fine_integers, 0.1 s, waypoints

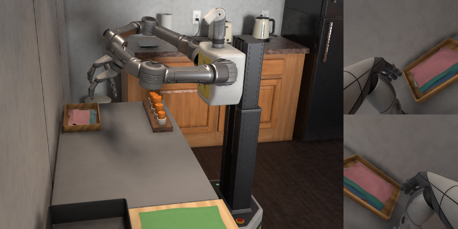R 644 -259 187, 1 0 -100, 100 -1 1, 99, tips 9 -6 134, 25 109 135, 7 109 135, -12 109 132. L 646 1 188, 1 -1 -100, -100 0 -1, 99, tips 9 6 134, 25 -109 135, 7 -109 135, -11 -109 132. Base. Camera 743 1898 853, -21 -90 -38, -97 22 3
64406,-25913,18669,22264,22083,24,9891,926,-641,13390,2520,10879,13526,656,10860,13540,-1154,10873,13150,64628,98,18755,22151,-22257,162,9868,932,622,13359,2505,-10880,13544,685,-10853,13523,-1130,-10912,13157,0,0,0

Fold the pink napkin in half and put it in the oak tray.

59870,-27219,21376,22351,22206,-132,9858,961,-553,13348,2510,10804,13512,651,10791,13526,-1148,10861,13144,60080,1731,21400,22075,-22384,-4,9850,897,614,13358,2500,-10877,13545,680,-10896,13521,-1125,-10948,13150,-1,-69,-2
